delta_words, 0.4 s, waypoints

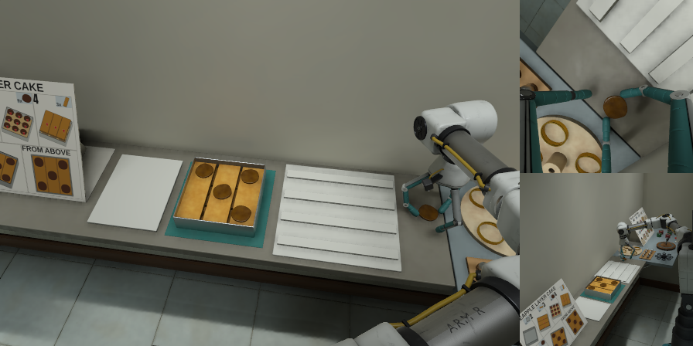R 403 810 519, 2 99 -14, -10 14 98, 59, tips 0 -37 185, 31 18 185, -31 18 185. Base. Camera 1610, -1 77 64, 100 2 0

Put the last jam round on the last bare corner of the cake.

R down 6 near 1 close 4t500502493i498500493m501499493
